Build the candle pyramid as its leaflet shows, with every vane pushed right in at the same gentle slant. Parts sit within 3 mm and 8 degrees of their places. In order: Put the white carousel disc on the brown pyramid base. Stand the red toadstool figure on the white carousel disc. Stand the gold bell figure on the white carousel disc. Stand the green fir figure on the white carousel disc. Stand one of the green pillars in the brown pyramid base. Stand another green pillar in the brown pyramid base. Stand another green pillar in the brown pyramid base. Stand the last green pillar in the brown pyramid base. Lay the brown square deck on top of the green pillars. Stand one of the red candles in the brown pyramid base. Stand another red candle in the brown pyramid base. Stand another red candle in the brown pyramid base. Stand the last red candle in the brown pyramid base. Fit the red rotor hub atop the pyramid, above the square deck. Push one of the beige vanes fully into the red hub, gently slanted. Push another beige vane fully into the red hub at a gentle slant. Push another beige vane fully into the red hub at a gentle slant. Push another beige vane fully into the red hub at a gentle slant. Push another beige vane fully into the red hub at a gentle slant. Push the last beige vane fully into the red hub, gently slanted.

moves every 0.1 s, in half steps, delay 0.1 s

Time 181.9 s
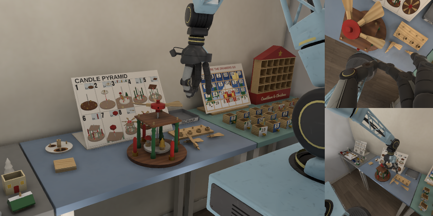C517 R529567526496600495539506592000t500487673i530596676m500506674r470596676e562433440

R481484488497412502500t500500502m500502503
R488490491496444500500t500503501m500497501
Rt500504500
R500500500500498500500t500505500i500501499
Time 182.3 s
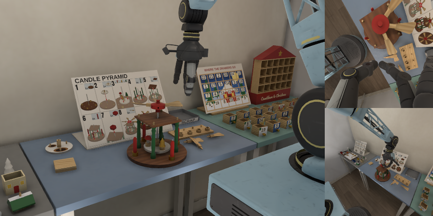C517 R526565524498600492490508599000t500486676i530624658m500509678r470624658e564433441

Rt500503499m500496498
Rt500503499i500497502m500494498r500496504
Ri500496503r500494505
R504502502500506500500i500498502r500494505
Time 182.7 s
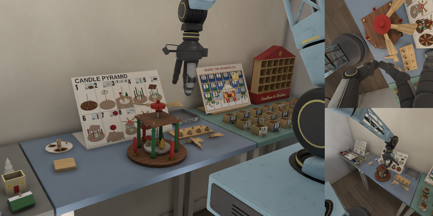C517 R526565524499600492489508599000t500488676i530620661m500508678r470623659e564433441

R511510507502522499500t500498499i500503498m500501499r500499501
R518520515503544498500t500492500i500507494m500510500r500504497
R527530522503566498500t500489500m500514500r500505495
R536536525503580498500t500490500i500504496
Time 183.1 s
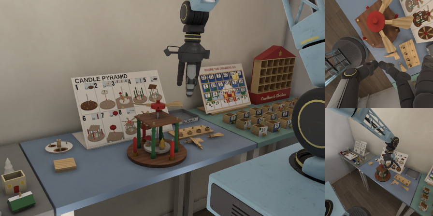C517 R528568526498600493512507599004t500484676i530621660m500512678r470622659e562434442

R539538528505586497500m500507500r500503497
R538542529507588496500
R535554528504584495500
R531568526504578495500
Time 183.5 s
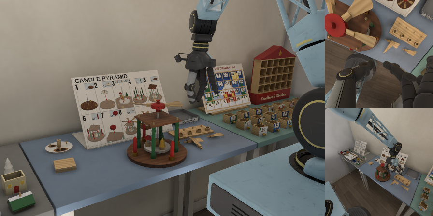C517 R536575531497600498564504577021t500476676i530624657m500521678r470621660e559436445

R527584522501564495500r500505496
R520592514502548496500
R512596509503528498500r500503497
R506592503502512499500
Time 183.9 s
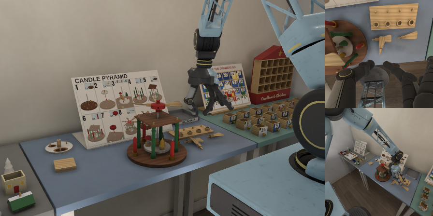C517 R542595536499600499594501535022t500476676i530624657m500522678r470625657e550446456

R501590502
R500584500
R499572498
R499552498
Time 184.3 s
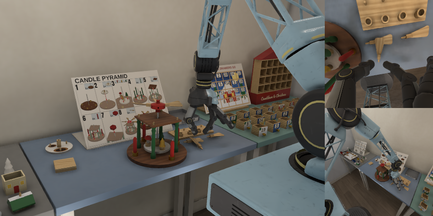C517 R542614537500600499594501533022t500476676i530624657m500522678r470625656e546456466

R500528500
hold
hold
hold
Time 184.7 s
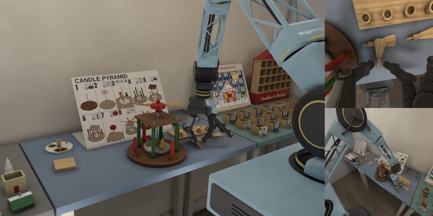C517 R542619537500600500594500533022t500476676i530624657m500522678r470625656e546458468

R502512499
R503524498
R502528499
R500522500
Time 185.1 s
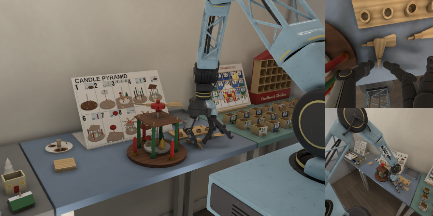C517 R542621537500600500594500533022t500476676i530624657m500522678r470625656e546459470

R500512500
R500502500502500499500
hold
hold
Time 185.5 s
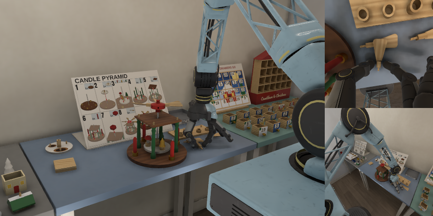C517 R542624537500600500594500533022t500476676i530624657m500522678r470625656e545461471

Rt500501500m500498500
Rt500504500m500495500
hold
Rt500504500m500495500
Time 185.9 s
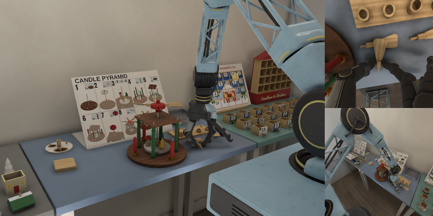C517 R542624536500600500594500533018t500477676i530624657m500519678r470625656e545460471

R502502499t500504500m500495500
Rt500504500m500495500
Rt500504500m500495500
Rt500499500m500499499
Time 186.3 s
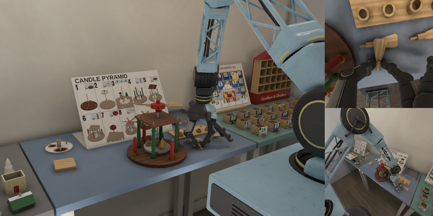C517 R542624536500600500594500533010t500481676i530624657m500514678r470625656e545460471

Rt500504498i500498502m500492496r500497503
Rt500509496i500494505m500485493r500493506
R500498500t500513495i500493506m500480491r500493506
R500476500i500492506m500482492r500492506
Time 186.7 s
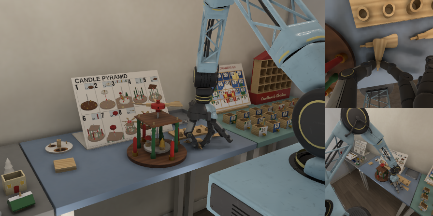C517 R542624536500600500594500533006t500482675i530620661m500512677r470620661e545460471

R500446500i500492506r500492506
R500410500i500492506r500492506
R500386500i500492505r500492505
R500372500i500492505r500492505
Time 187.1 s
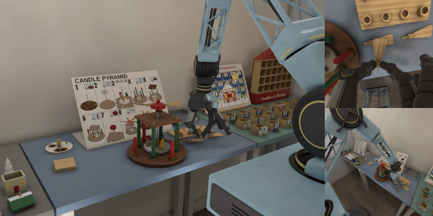C517 R542607537500600501594500533006t500482675i530610668m500512677r470610668e548451461

R500368500497498499500i500492505r500492505
R497368499497488499500i500492505r500492505
R494372497498476501500i500492504r500492504
R487384489498452501500
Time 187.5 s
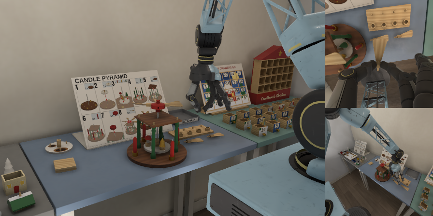C517 R542582536500600501592500538006t500482675i530602673m500512677r470602673e552441450

R479404484497426502500i500495502r500496502
R477436484497412502500i500496502r500496502
R475468482496408505500
R474488480495406503500
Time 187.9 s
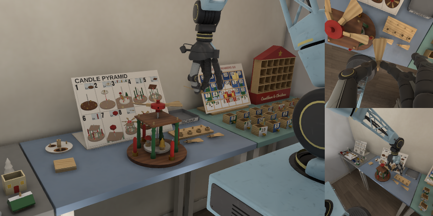C517 R538565533498600499559501581006t500482675i530596676m500512677r470596676e560434440

R475494482495406503500
R474494483495408503500
R475494482495408503500
R473496481496408500500
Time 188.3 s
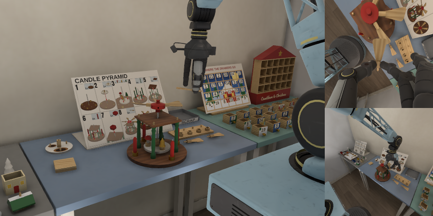C517 R532563528499600494484505599006t500482675i530594677m500512677r470595677e565433440

R474496480496408500500
R474496480495408499500
R474496480495408499500
R472496479496408498500
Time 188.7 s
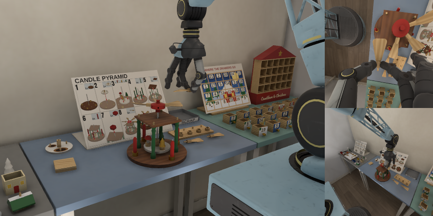C517 R527562524504600492430508571006t500482675i530594677m500512677r470595677e565433441

R473494478496408498500
R476494479496408498500
R474496480498408497500
R473496478500408496500
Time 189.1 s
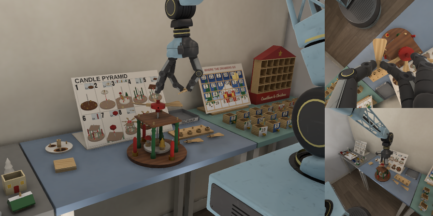C517 R522561520511599495401511510006t500482675i530594677m500512677r470595677e566433441

R473494478500408496500
R476496479500410496500
R477502481501414497500
R477510481501418497500
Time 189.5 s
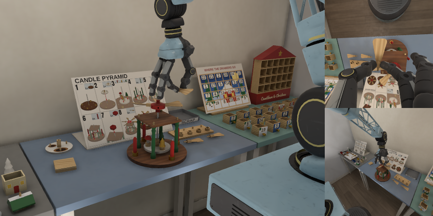C517 R516561515515599505423515438006t500482675i530594677m500512677r470595677e567431437

R481522483503428498500
R486544487502448499500
R492560491500470500500
R496564498500486500500
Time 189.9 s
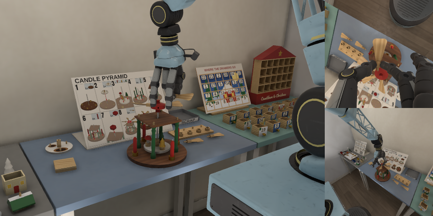C517 R512569513513599512454516413006t500482675i530594677m500512677r470595677e566432438

R500554500
R502530499
R502510499
hold
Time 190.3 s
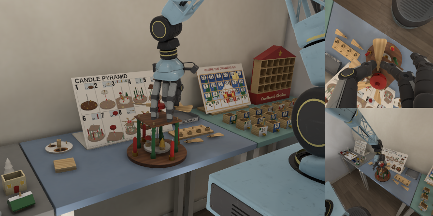C517 R512577513513598512455516412006t500482675i530594677m500512677r470595677e564434442

hold
R500492500502498511500
R503486501499496519500
R506494499499496519500
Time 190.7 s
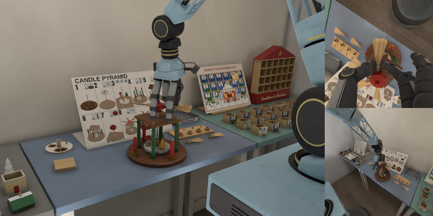C517 R512576513508599513455515412006t500482675i530594677m500512677r470595677e566433441

R502510499499498514500
R500512500
R502504499499498503500
hold
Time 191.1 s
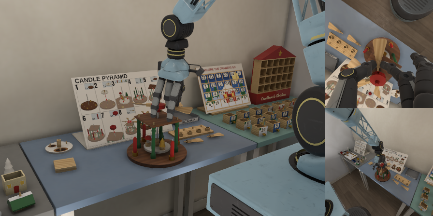C517 R512577513500599512456511411006t500482675i530594677m500512677r470595677e570432440

hold
R492500502
R485502506497500499500
R483502507
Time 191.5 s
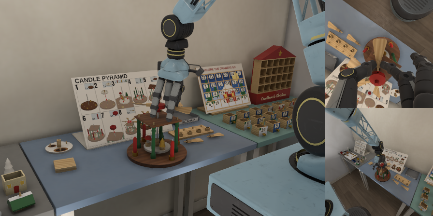C517 R511577513499599512456510411006t500482675i530594677m500512677r470595677e571432441

R486502508
R492500502
Rt500512495m500483493
hold
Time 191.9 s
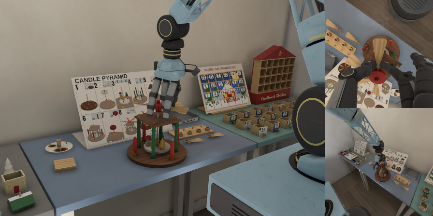C517 R509577514500599511456509411006t500482675i530594677m500512677r470595677e569433443

hold
R496500505
R491500508499500503500
R489502509
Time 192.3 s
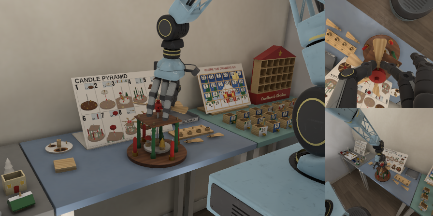C517 R508577515499599511456509410006t500482675i530594677m500512677r470595677e569434444

R491500508
hold
hold
hold
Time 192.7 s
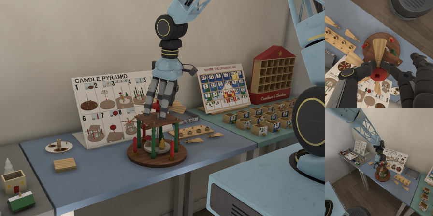C517 R507577515498599510456509410006t500482675i530594677m500512677r470595677e569434445

Rt500506498m500491497
Rt500499500m500499500
R500500500m500501500
Rt500499500
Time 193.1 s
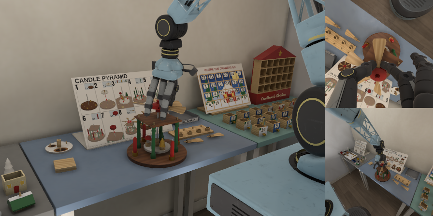C517 R507577516498599510456509410008t500481675i530594677m500513678r470595677e569434445

Rt500499500
Rm500501500
Rt500496500m500504500
Rt500496499m500504499
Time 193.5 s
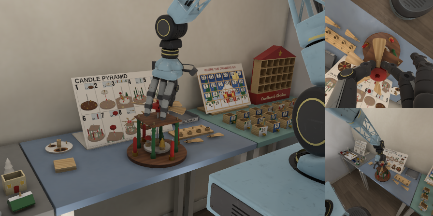C517 R507577516498599510456509411012t500480675i530594677m500515678r470595677e569434445

Rt500497500i500507497m500504500r500507497
Ri500517491m500504500r500517491
R501486497t500500501i500523486r500521487
R500458496i500520486r500519487
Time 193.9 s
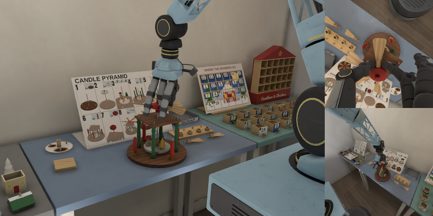C517 R507576515498599510456509410020t500477675i530609669m500520678r470609669e569434444

R504426495500512500500i500513490r500512491
R513402499498530501500i500508493r500509493
R520414507498552501500i500505496
R526454517497574499500r500504497
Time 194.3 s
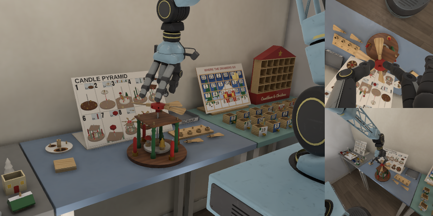C517 R508560515499599511443508418020t500477676i530622659m500521678r470622659e572430436

R528494528497586499500
R530520531497590499500
R532530530497590499500r500501499
R530536531497590499500r500502498
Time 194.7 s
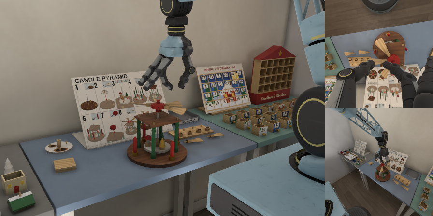C517 R516561521505600507403506476020t500477676i530625657m500521678r470623659e568431437

R531536533500590500500
R533534532500590500500
R533534529500590500500
R532536530501590502500
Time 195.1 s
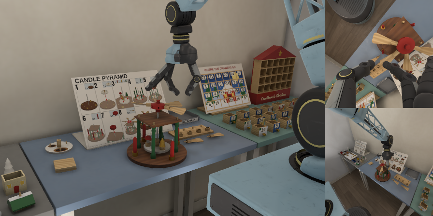C517 R523568528507600501410506543020t500477676i530625657m500521678r470623659e563435444

R531534533501588502500
R533534532501588502500r500503497e489520532
R533536532503590501500
R533534529503590501500
